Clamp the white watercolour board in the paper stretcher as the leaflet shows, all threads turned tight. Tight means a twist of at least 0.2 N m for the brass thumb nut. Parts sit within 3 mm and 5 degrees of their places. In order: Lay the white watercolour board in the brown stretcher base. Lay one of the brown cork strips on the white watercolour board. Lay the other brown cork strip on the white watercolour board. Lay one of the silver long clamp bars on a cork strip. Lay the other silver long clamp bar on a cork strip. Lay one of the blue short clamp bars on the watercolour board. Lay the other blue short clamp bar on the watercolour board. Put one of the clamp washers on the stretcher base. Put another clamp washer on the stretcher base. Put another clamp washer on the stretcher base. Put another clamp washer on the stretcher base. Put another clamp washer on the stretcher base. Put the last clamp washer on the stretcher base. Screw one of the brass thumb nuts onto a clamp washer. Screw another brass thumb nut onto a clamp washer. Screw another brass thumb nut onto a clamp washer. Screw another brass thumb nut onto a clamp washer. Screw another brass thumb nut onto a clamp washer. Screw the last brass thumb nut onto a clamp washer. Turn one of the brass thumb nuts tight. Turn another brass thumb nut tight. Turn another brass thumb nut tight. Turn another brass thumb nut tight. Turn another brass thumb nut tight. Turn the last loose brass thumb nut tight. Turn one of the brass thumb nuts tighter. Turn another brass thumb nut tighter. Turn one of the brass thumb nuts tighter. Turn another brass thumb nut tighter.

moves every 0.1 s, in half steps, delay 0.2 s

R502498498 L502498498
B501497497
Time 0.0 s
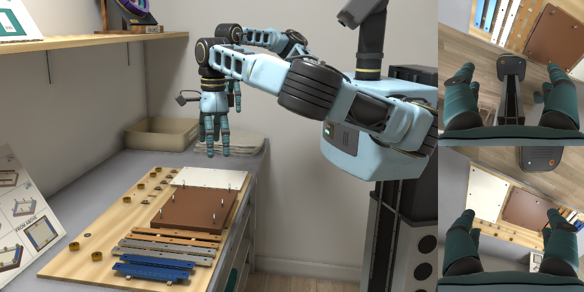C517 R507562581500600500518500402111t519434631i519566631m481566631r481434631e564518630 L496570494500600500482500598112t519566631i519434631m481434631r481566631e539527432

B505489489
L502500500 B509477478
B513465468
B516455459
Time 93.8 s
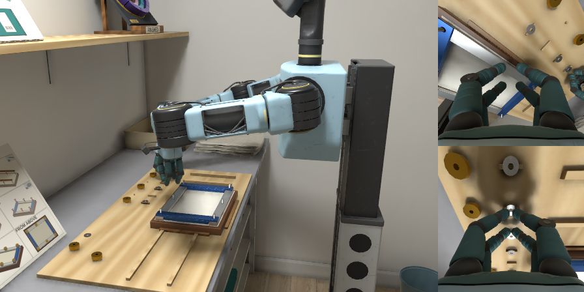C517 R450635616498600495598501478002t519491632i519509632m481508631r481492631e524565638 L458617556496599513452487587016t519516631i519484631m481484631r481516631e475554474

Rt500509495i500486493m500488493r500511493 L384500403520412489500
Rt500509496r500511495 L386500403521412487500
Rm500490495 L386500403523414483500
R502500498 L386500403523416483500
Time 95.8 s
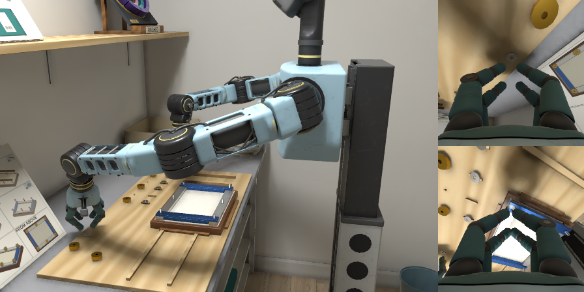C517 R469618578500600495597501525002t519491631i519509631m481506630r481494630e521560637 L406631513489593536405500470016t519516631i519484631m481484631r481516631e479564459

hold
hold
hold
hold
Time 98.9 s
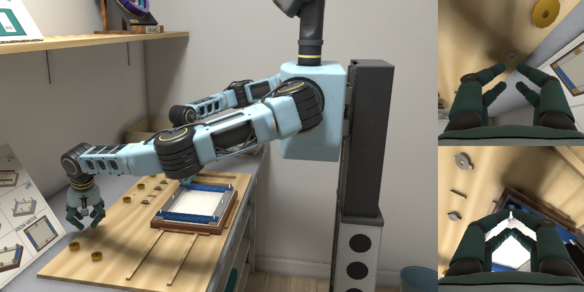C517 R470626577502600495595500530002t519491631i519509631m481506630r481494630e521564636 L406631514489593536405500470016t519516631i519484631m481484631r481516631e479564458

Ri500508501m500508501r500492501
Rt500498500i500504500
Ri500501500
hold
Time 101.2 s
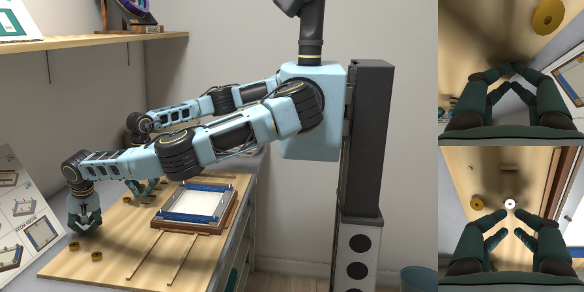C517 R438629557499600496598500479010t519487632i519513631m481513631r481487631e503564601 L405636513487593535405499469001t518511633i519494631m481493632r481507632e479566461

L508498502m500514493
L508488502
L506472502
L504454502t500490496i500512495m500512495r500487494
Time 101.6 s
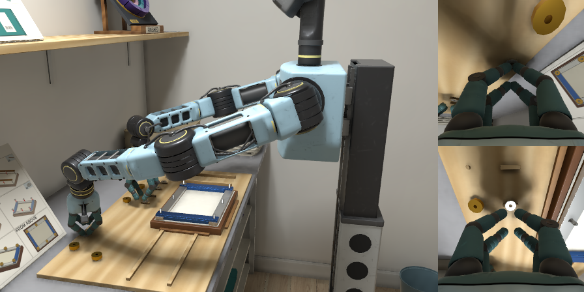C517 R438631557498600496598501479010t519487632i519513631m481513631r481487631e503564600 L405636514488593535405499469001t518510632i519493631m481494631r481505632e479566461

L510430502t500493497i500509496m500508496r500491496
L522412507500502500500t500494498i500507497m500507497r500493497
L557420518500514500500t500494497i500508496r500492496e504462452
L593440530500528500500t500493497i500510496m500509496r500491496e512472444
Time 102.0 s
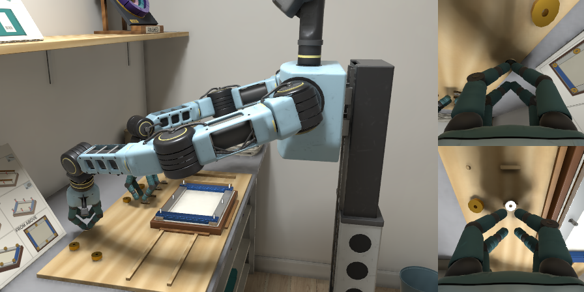C517 R438631558498600496598501479010t519487632i519513631m481513631r481487631e503564601 L406629514488593536405500469001t519508632i519491632m481494632r481505632e479563458

L623466539500538500500i500511495m500510495r500489495
L634484543500540498500t500492496i500513494m500512494r500488494
L640496545500542498500t500491496i500514494m500513494r500487493
L640500545500540498500i500516493m500514493r500485493
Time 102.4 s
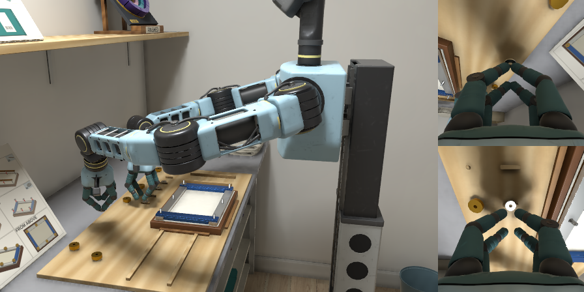C517 R438631557498600496598501479010t519487632i519513631m481513631r481487631e503564601 L419618518492593537402499481001t519507631i519490632m481494631r481505632e481558448

L636502543500540498500
L629502541500538498500
L603508534500530498500
L577514525500522498500
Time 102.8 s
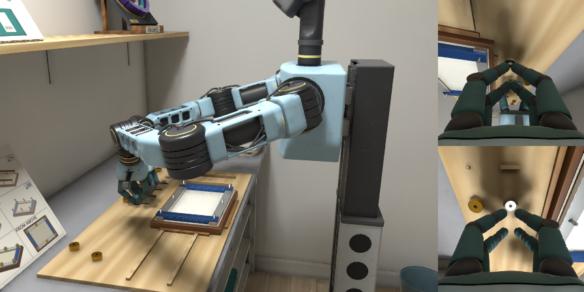C517 R438631557499600496598501479010t519487632i519513631m481513631r481487631e503564600 L443617526500593537400498505001t518507631i519490632m481494631r481505632e484558441

L543518516500514498500
L522514507t500493497i500512495m500510495r500490495
L508508504t500495498i500508496m500507497r500493496
hold
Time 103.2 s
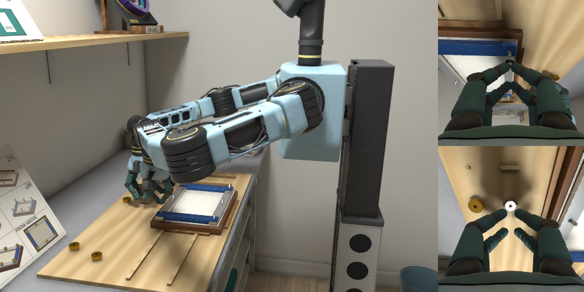C517 R438631558498600496598501479010t519487632i519513631m481513631r481487631e503564600 L457619530506593536402499520001t518507631i519490632m481494631r481505632e485560441

hold
L502498500r500492497
hold
hold
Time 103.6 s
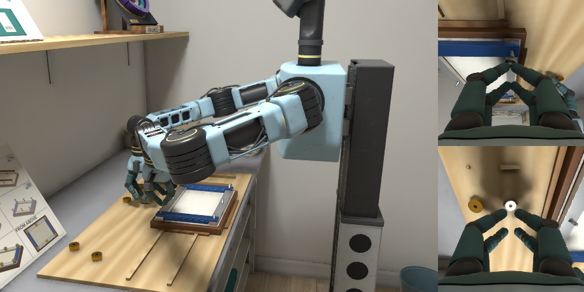C517 R438631557498600496598501479010t519487632i519513631m481513631r481487631e503564600 L458620531507593537402499521001t518507631i519490632m481494631r481506631e485560441

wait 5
R504498504
hold
hold
hold
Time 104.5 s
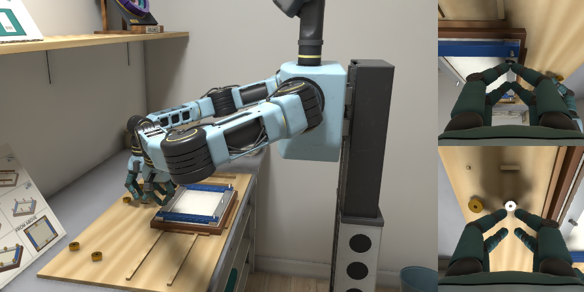C517 R438631558498600496598501479010t519487632i519513631m481513631r481487631e503564601 L458620531507593537402500521001t518507631i519490632m481494631r481506632e485560441

hold
L498500496
L496500492
L494502490
L496502492
L498504496
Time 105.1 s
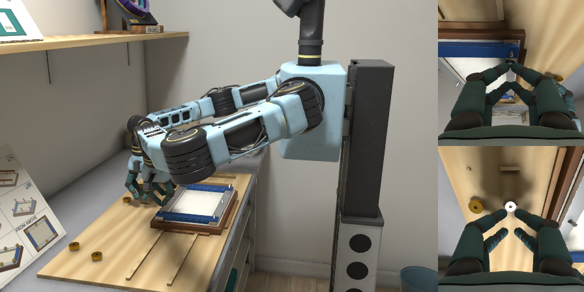C517 R438631558498600496598501479010t519487632i519513631m481513631r481487631e503564601 L457620530507593537402500521001t518507631i519490632m481494631r481506632e485560441

L500506498
L502510500
L502512500
L502516500
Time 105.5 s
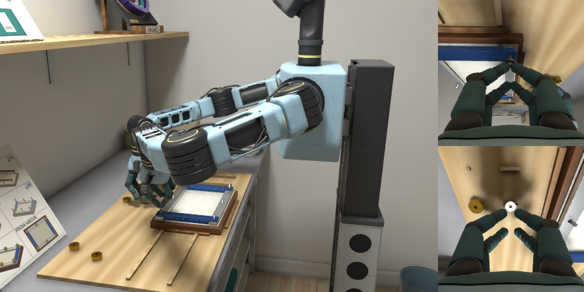C517 R438631558498600496598501479010t519487632i519513631m481513631r481487631e503564601 L457621529507593537402500521001t518507631i519490632m481494631r481506632e486560440

L502518500i500508497m500507497
L502516500t500499499i500505498m500502498r500497498
Lt500505500i500498499m500495499r500505499
L502506502t500510500i500493500m500490500r500511500
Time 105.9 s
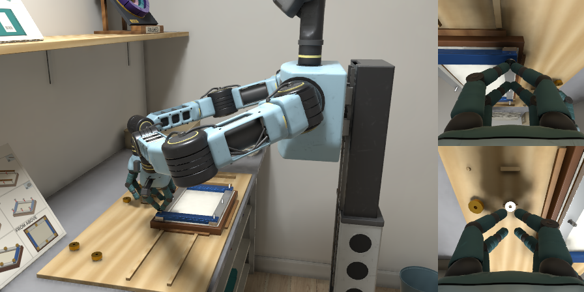C517 R438631558498600496598501479010t519487632i519513631m481513631r481487631e503564601 L457624529507593537402500521001t518507631i519490632m481494631r481506632e486561440

Lt500510500i500492500m500490500r500511500
Lt500506500r500508500
Li500497500
Li500499500m500499500
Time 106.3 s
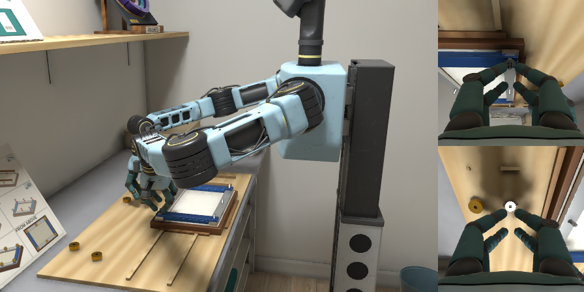C517 R438631558498600496598501479010t519487632i519513631m481513631r481487631e503564601 L457625529507593537402500521014t518515631i519485631m481486631r481514632e486562441

hold
hold
hold
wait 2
R502506500498502500500 L502484500
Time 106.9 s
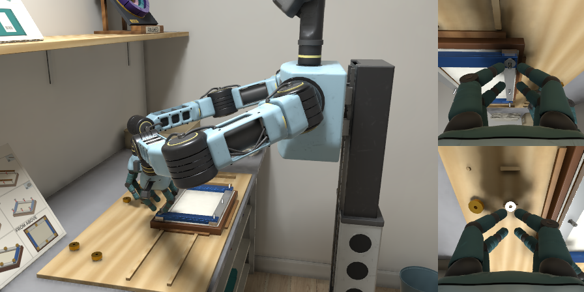C517 R438631558498600496598501479010t519487632i519513631m481513631r481487631e503564601 L457625529507593537402500521019t518517631i519482631m481483631r481517631e486562441

R502516500498502498500 L502468498
R502522502 L501446482496500500500
R502522502 L502436460490500502500
R502516502 L499448422480500503500
R502512500t500506500i500494500m500495500r500505500 L498470390472500505500
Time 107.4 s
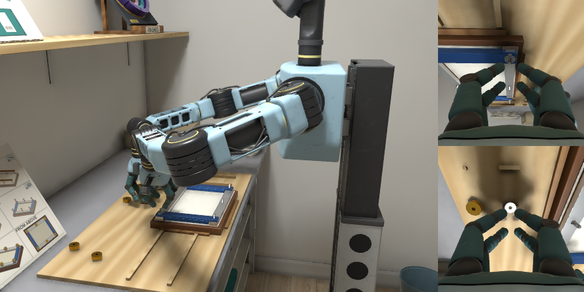C517 R438633558500600495598499479010t519487632i519513631m481513631r481487631e503565600 L457621528507593536402499521019t518517631i519482631m481483631r481517631e486560440

R504506500 L497488370466500507500e532466449
R504504500t500506500i500494500m500495500r500505500 L497498364464500507500
Rt500506500i500499500m500495500r500505500 L497500372466500507500
Rt500502499m500495500r500505500 L498500386468500505500
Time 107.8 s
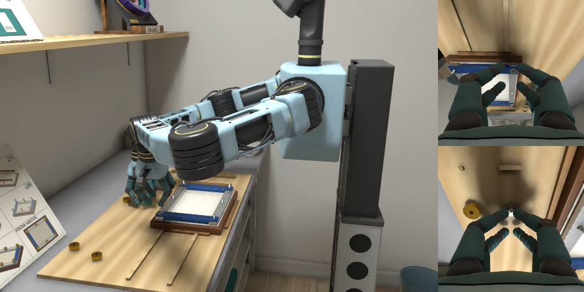C517 R437635558499600495598499478003t519490632i519510631m481510631r481490631e503566598 L456614511504597523402499521019t518517631i519482631m481483631r481517631e490554431

Rt500505497i500493497m500496498r500504498 L499500412474500503500
Rt500507496i500487494m500492495r500508495 L500500440482500503500
Rt500510495i500484492m500489493r500512493 L499500468490500502500
Ri500484493r500511494
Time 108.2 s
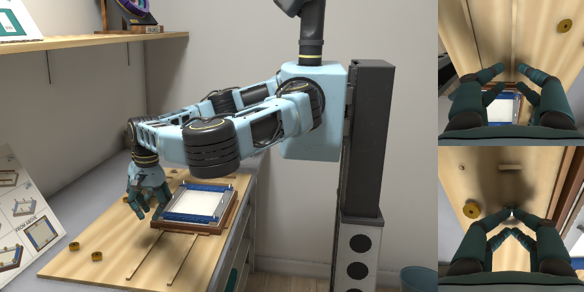C517 R438635558499600495598500479002t519492632i519510632m481507631r481493632e503566598 L455614490501600505402500521019t518517631i519482631m481483631r481517631e497551424

hold
R502502502m500490495
R502494502
R504486502
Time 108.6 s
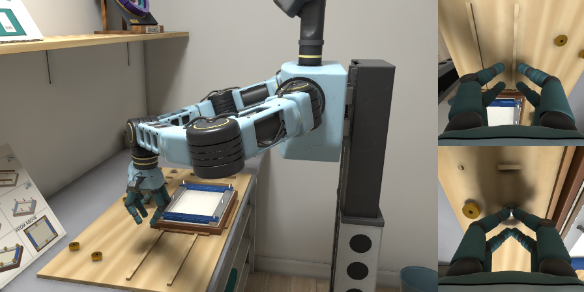C517 R438635558499600495598500478002t519492631i519510632m481506630r481495630e503566598 L455615486500600501402500521019t518517631i519482631m481483631r481517631e498550423

R504470502
R506452500
R512428496
R526412489500498500500 L504498500
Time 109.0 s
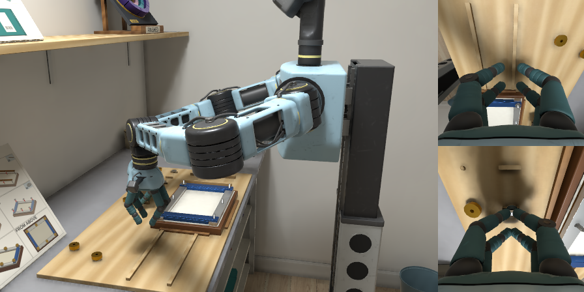C517 R438634558500600495598499479002t519492631i519511632m481506630r481495630e503565599 L455615486500600500402500521019t518517631i519482631m481483631r481517631e498550423

R561424472500484500500
R596448458500470500500
R616476448500462498500
R616494450498464498500
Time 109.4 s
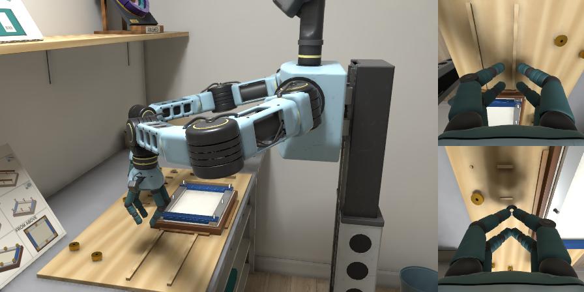C517 R441621556499600495598500481002t519492631i519511632m481506630r481495630e503561605 L455615485500600501402500521019t518517631i519482631m481483631r481517631e498550423

R588518461498474498500
R557534476498484498500
R528536489
R512524496500498498500
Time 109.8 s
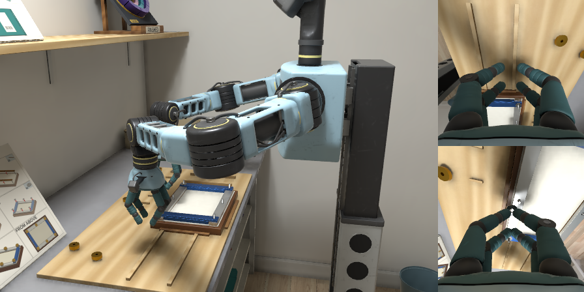C517 R460618547499600495600501501002t519492631i519511632m481506630r481495630e506562612 L455614485500600501402500521019t518517631i519482631m481483631r481517631e498550423

R504512500
hold
hold
hold
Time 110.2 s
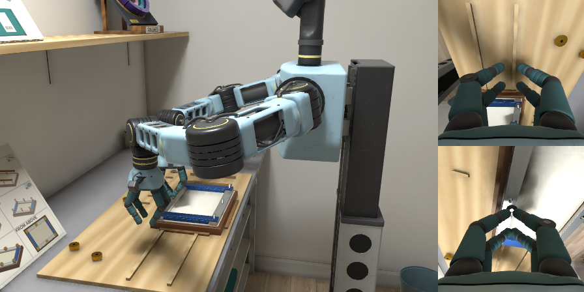C517 R463623546501600495600500504002t519492631i519511632m481506630r481495630e506565612 L455615486500600500402500521019t518517631i519482631m481483631r481517631e498550423

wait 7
L502498502
hold
hold
R502498510
R501498516
R499498518
R499502516
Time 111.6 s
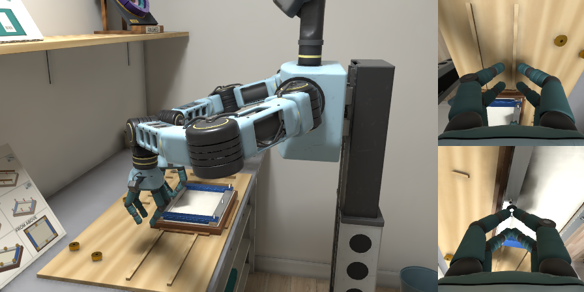C517 R463623546501600495600500504002t519492631i519511632m481506630r481495630e506565612 L455615486500600500402500521019t518517631i519482631m481483631r481517631e498550423

R500504510
R502506506
R502508504
R502512502
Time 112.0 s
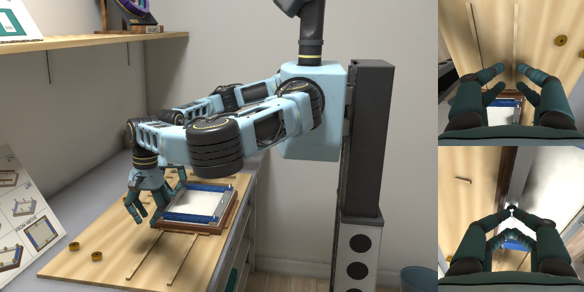C517 R463624548501600494600500504002t519492631i519511632m481506630r481495630e507565614 L455614486500600500402500521019t518517631i519482631m481483631r481517631e498550423

R502518502
R504520502r500510495
R504516500t500505497i500489495m500495497r500505497
Rt500497499i500499498m500504500r500495500
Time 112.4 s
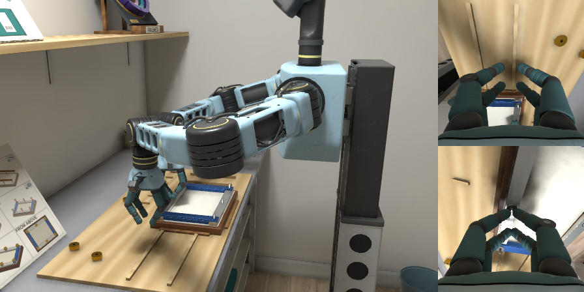C517 R462626549501600495600499504002t519492631i519511632m481506630r481495630e507566614 L455614486500600500402500521019t518517631i519482631m481483631r481517631e498550423

Rt500491500i500506499m500510501r500489501
R502502502t500491500i500508499m500510501r500489501
Rt500493501i500508500m500508501
Ri500504500
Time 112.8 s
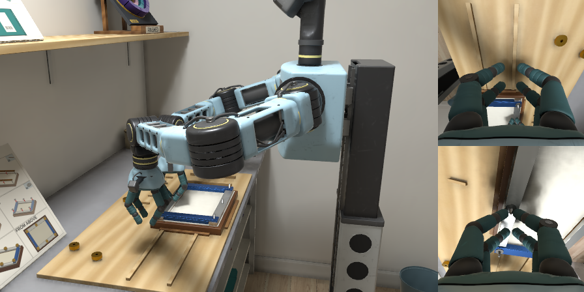C517 R463628549501600495600500504009t519487631i519512631m481512630r481488630e507566613 L455614486500600500402500521019t518517631i519482631m481483631r481517631e498550423

Rt500499500
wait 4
R502484502
R502468504t500504500i500496500m500496500r500504500
R495446518500502500500
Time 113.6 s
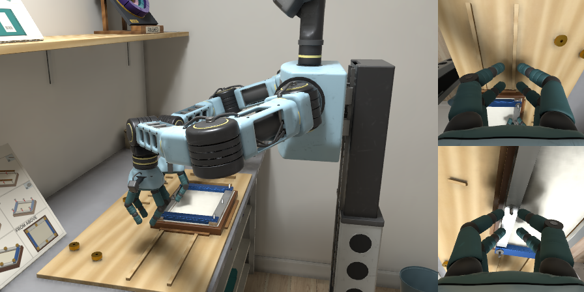C517 R463628549501600495600500504019t519482631i519518631m481517631r481483631e507567613 L455615486500600500402500521019t518517631i519482631m481483631r481517631e498550423

R485438537500506500500t500502500i500498500m500499500r500501500
R467450573500514500500t500503499i500495499m500495499r500505499
R452474602500520500500t500499500i500501500m500500501r500500501
R443490624500524500500t500503499i500496498m500495498r500505498
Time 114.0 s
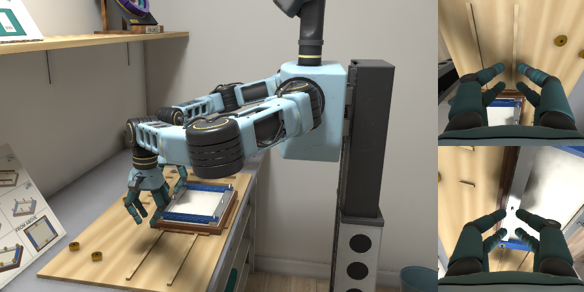C517 R461621551500600495600500503013t519486631i519515631m481514631r481486631e507563616 L455615485500600501402500521019t518517631i519482631m481483631r481517631e498550423

R441500628500524500500t500506498i500492497m500491497r500509497
R445504620500522502500t500508497i500488496m500488495r500512495
R454514606502520502500t500497501i500504501m500503501r500497501
R465530581502516502500t500495502i500506503
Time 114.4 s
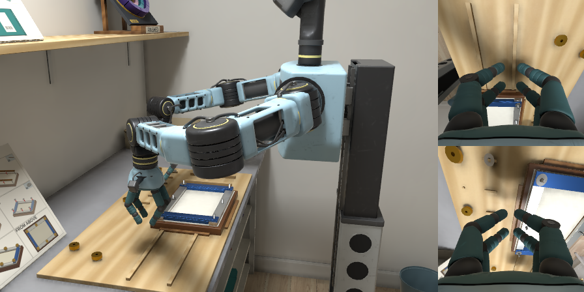C517 R452617570500600494599499490006t519488630i519511629m481510630r481490630e510561623 L455614486500600500402500521019t518517631i519482631m481483631r481517631e498550423

R478546553
R489556528t500499501
R498556510m500502501
R502542502r500499501
